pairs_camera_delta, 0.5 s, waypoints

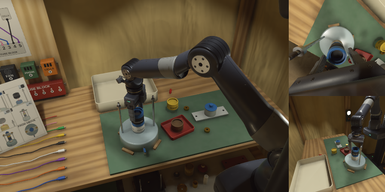R -33 70 1142, 5 77 64, 40 -60 69, 75. Base. Camera 1761, -5 -77 -64

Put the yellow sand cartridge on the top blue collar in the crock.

position x=+22 y=-67 z=+22 rotation rx=+0.2 ry=-0.1 rz=+0.0 | base forward=+0 left=+0 turn_left=+0.0
